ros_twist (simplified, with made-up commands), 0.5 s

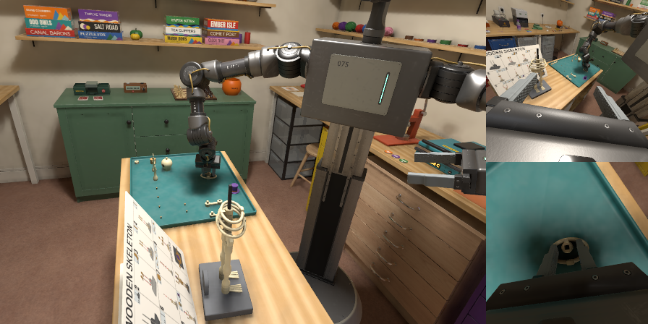R 120 -570 25, -42 -20 -88, -43 90 0, 35. L 526 183 467, -13 -95 -28, -99 13 0, 110. Base. Camera 1179 77 726, -81 -36 -45, -44 89 8

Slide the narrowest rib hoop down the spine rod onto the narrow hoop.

right_twist: {linear: {x: 0.000, y: 0.000, z: 0.000}, angular: {x: 0.00, y: 0.00, z: 0.00}}
right_gripper: {position: 0.010}
left_twist: {linear: {x: 0.000, y: 0.000, z: 0.000}, angular: {x: 0.00, y: 0.00, z: 0.00}}
left_gripper: {position: 0.110}
cmd_vel: {linear: {x: 0.000, y: 0.000}, angular: {z: 0.000}}
